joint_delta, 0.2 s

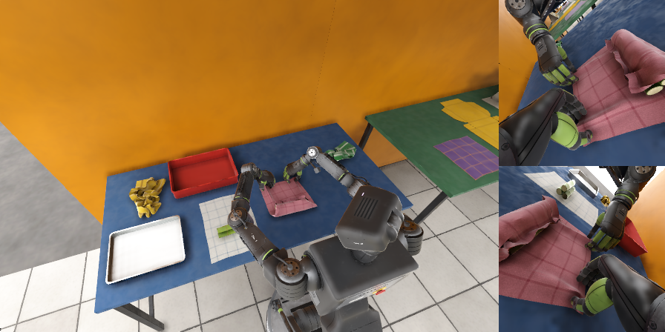R joints 65 14 -47 47 81 -79 -63, 605 -83 815, 0 1 -100, 12 99 1, 30, tips 14 20 125, 21 65 126, 4 66 125, -12 66 122, -28 67 109. L joints 71 18 -69 50 98 -68 -60, 603 72 815, 1 0 -100, -14 99 0, 30, tips 14 -21 125, 21 -67 125, 4 -66 125, -12 -66 121, -28 -67 109. Torso joints 354. Base. Camera -146 403 1909, 64 -19 -74, -31 -95 -2

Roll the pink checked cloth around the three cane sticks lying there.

R498493500492499505497490t501506500i500494500m500495500r500495500l500495500 L498493500491500503497491t501494500i500504500m500505500r500505500l500506500
